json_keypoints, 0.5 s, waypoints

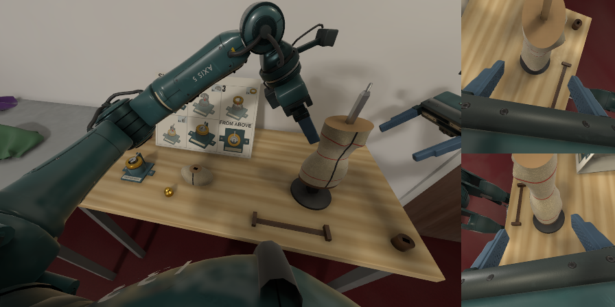R 493 -312 241, -17 75 -64, 98 21 -1, 97. L 462 -85 280, 12 -58 -81, -99 -14 -5, 99. Base. Head 11 43. Camera 111 16 485, 72 14 -68, 20 -98 0
{"right": {"points": [512.6, -402.3, 317.9, 435.5, -324.7, 241.3, 550.1, -300.3, 240.3]}, "left": {"points": [447.0, -15.8, 377.3, 402.6, -92.9, 277.1, 520.5, -76.8, 283.3]}, "base": [0.0, 0.0, 0.000], "head": [0.199, 0.750]}

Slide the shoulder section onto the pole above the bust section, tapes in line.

{"right": {"points": [512.6, -402.1, 317.9, 435.5, -324.6, 241.2, 550.1, -300.2, 240.2]}, "left": {"points": [456.8, 138.7, 298.6, 400.1, 87.4, 188.5, 519.1, 82.3, 194.2]}, "base": [-0.1, -0.1, 0.000]}
